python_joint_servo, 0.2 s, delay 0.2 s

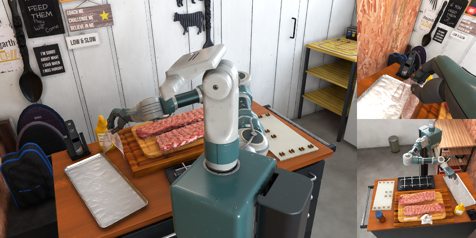R joints 106 62 -104 119 -143 56 -83, 612 -175 238, 45 25 -86, 88 -27 38, 0, tips 16 47 122, 23 57 124, 6 57 124, -10 43 56, -22 42 51. Torso joints 777. Base. Camera -207 476 826, 53 -70 -48, -82 -57 -8
arm.servo_j([1.846, 1.086, -1.819, 2.073, -2.500, 0.975, -1.447])
arm.gripper.move(0.000)
arm.move_thumb(0.016, 0.047, 0.122)
arm.move_index(0.023, 0.057, 0.124)
arm.move_middle(0.006, 0.057, 0.124)
arm.move_ring(-0.010, 0.043, 0.056)
arm.move_little(-0.022, 0.042, 0.051)
torso.move(0.777)
base.move(0.000, 0.000, 0.000)

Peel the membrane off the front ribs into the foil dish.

arm.servo_j([1.800, 0.939, -1.814, 2.062, -2.636, 1.021, -1.288])
arm.move_thumb(0.016, 0.050, 0.121)
arm.move_index(0.023, 0.055, 0.124)
arm.move_middle(0.006, 0.055, 0.123)
arm.move_little(-0.021, 0.041, 0.052)
